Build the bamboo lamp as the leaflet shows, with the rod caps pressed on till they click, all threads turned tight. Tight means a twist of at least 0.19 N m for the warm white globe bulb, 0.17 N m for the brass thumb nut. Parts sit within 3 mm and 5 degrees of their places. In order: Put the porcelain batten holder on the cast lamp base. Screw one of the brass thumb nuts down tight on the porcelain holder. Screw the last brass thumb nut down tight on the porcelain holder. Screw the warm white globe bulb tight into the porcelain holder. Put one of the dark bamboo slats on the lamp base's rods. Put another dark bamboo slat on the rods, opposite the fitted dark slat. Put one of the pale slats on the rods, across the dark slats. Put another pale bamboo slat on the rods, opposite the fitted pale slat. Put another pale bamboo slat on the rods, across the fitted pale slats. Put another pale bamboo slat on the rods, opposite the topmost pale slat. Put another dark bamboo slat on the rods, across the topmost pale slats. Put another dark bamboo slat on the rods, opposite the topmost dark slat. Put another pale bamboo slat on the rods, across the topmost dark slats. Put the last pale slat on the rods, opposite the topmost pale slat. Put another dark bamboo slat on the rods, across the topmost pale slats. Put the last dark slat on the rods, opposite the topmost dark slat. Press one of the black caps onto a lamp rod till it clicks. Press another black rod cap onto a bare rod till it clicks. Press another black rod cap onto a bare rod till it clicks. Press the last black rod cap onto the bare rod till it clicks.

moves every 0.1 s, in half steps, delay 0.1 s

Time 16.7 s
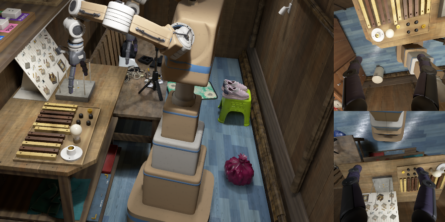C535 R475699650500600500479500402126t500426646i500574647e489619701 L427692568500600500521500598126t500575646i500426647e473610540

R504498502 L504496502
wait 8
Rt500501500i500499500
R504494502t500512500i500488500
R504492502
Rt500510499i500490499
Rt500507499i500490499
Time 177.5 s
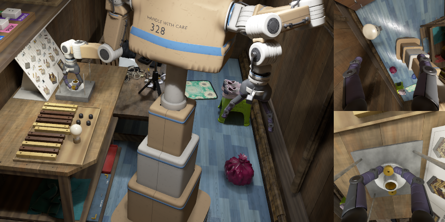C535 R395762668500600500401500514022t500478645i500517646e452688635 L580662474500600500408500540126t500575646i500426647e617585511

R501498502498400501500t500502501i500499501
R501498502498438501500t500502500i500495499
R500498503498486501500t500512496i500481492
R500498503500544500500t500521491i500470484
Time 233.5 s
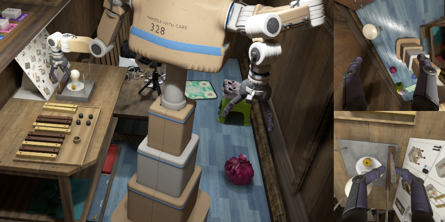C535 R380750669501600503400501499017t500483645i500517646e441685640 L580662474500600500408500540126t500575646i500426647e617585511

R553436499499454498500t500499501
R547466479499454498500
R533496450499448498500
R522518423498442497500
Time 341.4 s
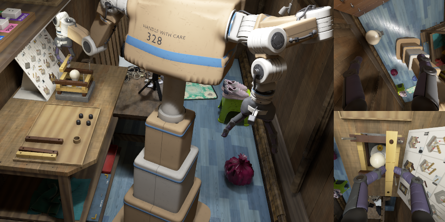C535 R385729677501600500400501504013t500486645i500516646e434679631 L577662449500600500409500541126t500575646i500426647e614585486

R468502503
R475510503
R490514503
R497516502
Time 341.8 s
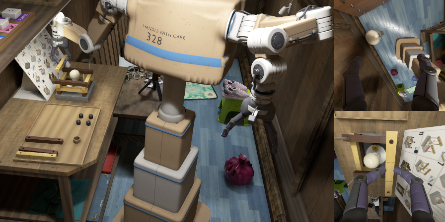C535 R380730677501600500400501504013t500486645i500516646e430676633 L577662449500600500409500541126t500575646i500426647e614585486

R503514500
R503506500
hold
hold
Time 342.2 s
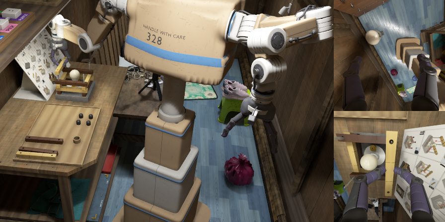C535 R379733677501600500400501504013t500486645i500516646e430676632 L577662449500600500409500541126t500575646i500426647e614585486

hold
R503506500
R503520500
R503532500
R501536502
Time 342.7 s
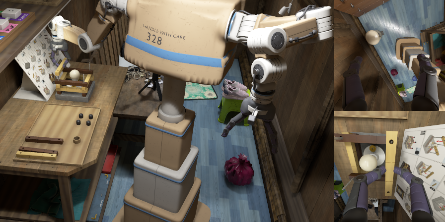C535 R379735677501600500400501504013t500486645i500516646e430676632 L577662449500600500409500541126t500575646i500426647e614585486

R501534502
R501524502
R503514500t500513495i500481492
Rt500501500i500499500
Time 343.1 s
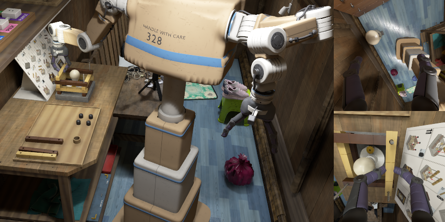C535 R379743677501600500400501504013t500486645i500516646e429675632 L577662449500600500409500541126t500575646i500426647e614585486

R503500500t500498500i500502500
Rt500497500i500502500
hold
hold
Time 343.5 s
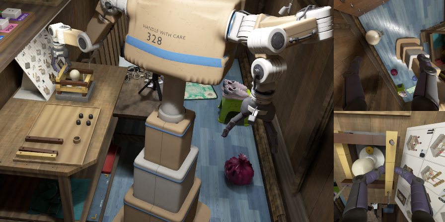C535 R379744677501600500400501504019t500483646i500518646e429676632 L577662449500600500409500541126t500575646i500426647e614585486

hold
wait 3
R501478502
R502458496500496500500
R500448476500484500500t500499500
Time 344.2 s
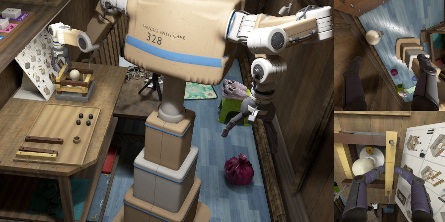C535 R379742677501600501400501504020t500482646i500518646e429676632 L577662449500600500409500541126t500575646i500426647e614585486

R498448452499472498500i500501500
R498458428499456498500t500498500
R500472410500444500500
R506496398497438500500
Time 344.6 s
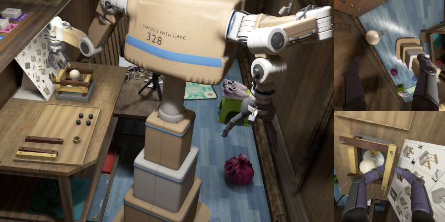C535 R378732668501600501401501485022t500481646i500519646e432680627 L577662449500600500409500541126t500575646i500426647e614585486

R509516391497436500500i500501500
R511532387497434500500
R510538390497434500500
R510540393497436500500
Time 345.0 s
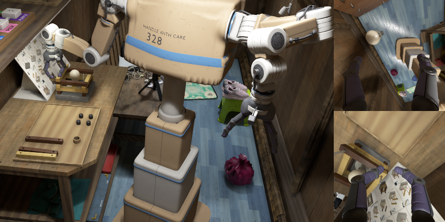C535 R380735645500600501418501443024t500480646i500520646e439685615 L577662449500600500409500541126t500575646i500426647e614585486

R510542393497436500500
R510540393497436500500
R509540395498438501500
R508538401498440501500
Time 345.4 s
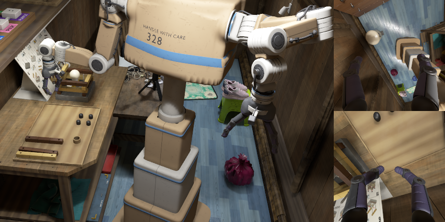C535 R382744622501600501453501412024t500480646i500520646e447688606 L577662449500600500409500540126t500575646i500426647e614585486

R508536408497446500500
R507526431497458500500
R506518454497472500500
R504508478498486501500
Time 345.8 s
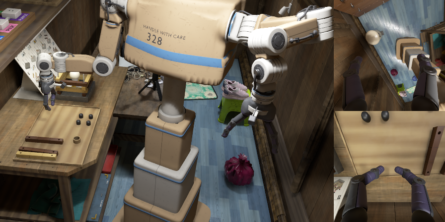C535 R383752602501600501493501400024t500480646i500520646e450689604 L577662449500600500409500541126t500575646i500426647e614585486

hold
hold
hold
hold
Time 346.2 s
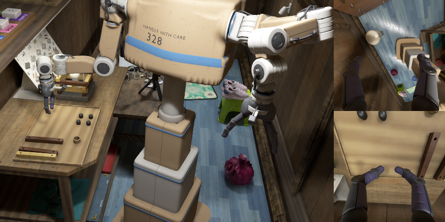C535 R384753600500600501496501400024t500480646i500520646e450689604 L577662449500600500409500541126t500575646i500426647e614585486

hold
R500498503
hold
R498498501
hold
R500498503
hold
